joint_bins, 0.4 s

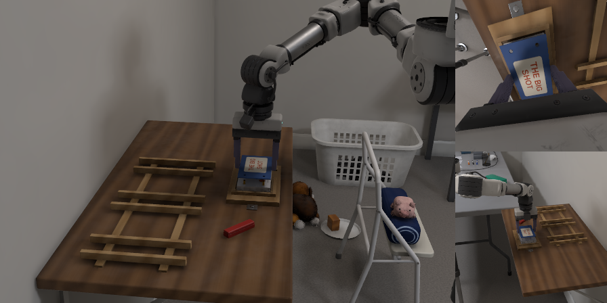R joints 56 105 -103 127 -85 70 -42, 619 35 59, 0 0 -100, 94 35 0, 75. Torso joints 594. Base. Camera 134 1143 604, 41 -82 -39, -89 -46 1

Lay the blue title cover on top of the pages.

127 127 126 128 126 127 129 166 128 128 128 128
